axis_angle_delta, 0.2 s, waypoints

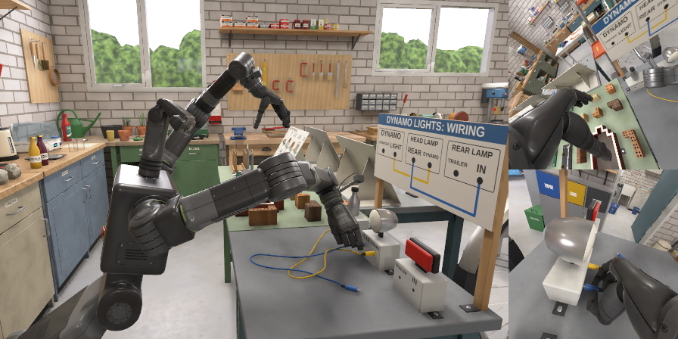R 639 -264 31, 35 -13 -93, -33 -94 0, 0, tips 16 36 106, 19 57 108, 7 45 63, -10 43 56, -22 42 51. L 499 66 367, 0 0 -100, -100 0 0, 96, tips 15 12 123, 21 -106 124, 4 -106 125, -13 -107 122, -28 -104 102. Base. Camera 52 -1004 468, 33 92 -22, 94 -34 0

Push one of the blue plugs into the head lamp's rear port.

right position: 0.5 -0.2 0.0; rotation: 0.25 -0.82 -0.52 0.2; thumb: 0.5 2.1 -1.3; index: 0.4 -2.0 -1.3; middle: 0.0 0.0 0.1; ring: 0.0 -0.1 0.0; little: 0.0 0.0 0.1
left position: 0.1 0.0 0.0; rotation: 0.56 0.83 -0.03 0.1
base: 0.0 0.0 0.0
